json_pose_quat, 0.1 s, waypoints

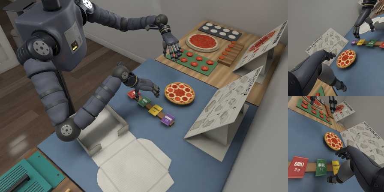R 508 -94 92, 12 4 -99, 86 49 13, 79, tips 15 0 124, 21 94 125, 4 94 125, -13 94 122, -27 93 108. L 590 185 152, 20 -30 -93, -51 78 -36, 96, tips 15 12 123, 21 -105 124, 4 -107 125, -13 -107 122, -28 -104 102. Base. Camera 614 -795 821, -12 68 -72, 98 20 3
{"right": {"position": [0.508, -0.094, 0.092], "rotation": [0.043, 0.502, 0.862, 0.048], "gripper": 0.079, "thumb": [0.015, 0.000, 0.124], "index": [0.021, 0.094, 0.125], "middle": [0.004, 0.094, 0.125], "ring": [-0.013, 0.094, 0.122], "little": [-0.027, 0.093, 0.108]}, "left": {"position": [0.590, 0.185, 0.152], "rotation": [0.052, -0.280, 0.942, -0.176], "gripper": 0.096, "thumb": [0.015, 0.012, 0.123], "index": [0.021, -0.105, 0.124], "middle": [0.004, -0.107, 0.125], "ring": [-0.013, -0.107, 0.122], "little": [-0.028, -0.104, 0.102]}, "base": [0.000, 0.000, 0.000]}

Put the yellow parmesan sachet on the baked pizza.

{"right": {"position": [0.522, -0.099, 0.084], "rotation": [0.029, 0.441, 0.896, 0.039], "thumb": [0.015, -0.001, 0.124], "index": [0.021, 0.095, 0.125], "middle": [0.004, 0.095, 0.125], "little": [-0.028, 0.095, 0.107]}, "left": {"index": [0.020, -0.105, 0.124]}, "base": [0.001, 0.000, 0.000]}
